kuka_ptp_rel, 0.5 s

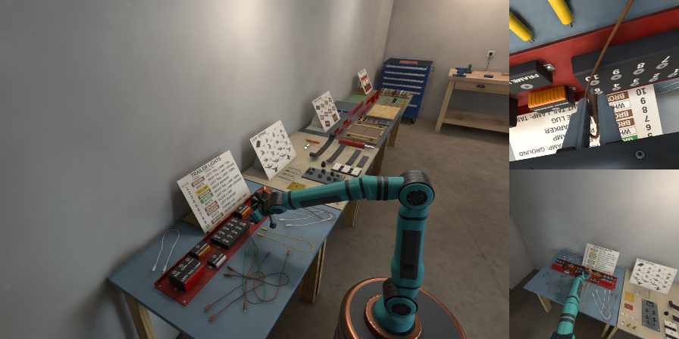R joints 19 2 110 -26 25 37, 760 -281 910, 60 -40 -69, 58 82 2, 11. Base. Camera 760 895 1859, -3 -87 -49, -100 4 -1

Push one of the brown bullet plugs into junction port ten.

PTP_REL {A1 0.66, A2 2.56, A3 -2.01, A4 0.35, A5 -0.80, A6 -0.65}
GRIP(0.1)
